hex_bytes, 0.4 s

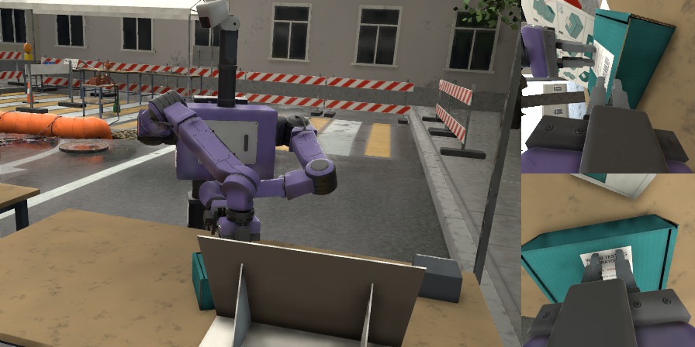R -28 512 1049, 0 100 -1, -96 0 -28, 24. L -69 506 1186, 25 37 -89, -10 93 36, 12. Base. Camera 1388, 1 25 97, 100 -6 0

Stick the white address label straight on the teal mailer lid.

7C17FB807800800800BF8809944884800800800DE7800800800
